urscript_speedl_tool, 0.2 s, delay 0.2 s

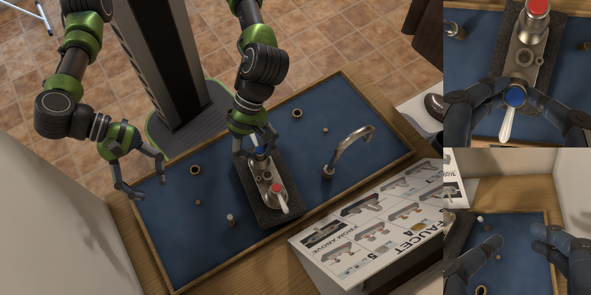R -237 704 252, 43 64 -64, -83 0 -56, 33, tips 0 -25 146, 12 24 147, -12 24 146. L -2 787 358, 19 95 -25, -88 5 -48, 18, tips 0 17 144, 12 -16 146, -12 -19 146. Base. Camera 914, -10 90 43, 99 12 0

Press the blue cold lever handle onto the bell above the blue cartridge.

speedl(in_tool([0.000, 0.000, 0.000, 0.00, 0.00, 0.00]), a=5) # right
rq_move(189) # right
set_thumb([0.000, 0.000, 0.000]) # right
set_index([0.000, 0.000, 0.000]) # right
set_middle([0.000, 0.000, 0.000]) # right
speedl(in_tool([0.009, -0.002, -0.051, 0.00, 0.00, 0.00]), a=5) # left
rq_move(202) # left
set_thumb([0.000, 0.006, 0.001]) # left
set_index([0.000, -0.007, 0.001]) # left
set_middle([0.000, -0.008, 0.000]) # left
set_base([0.000, 0.000, 0.00])
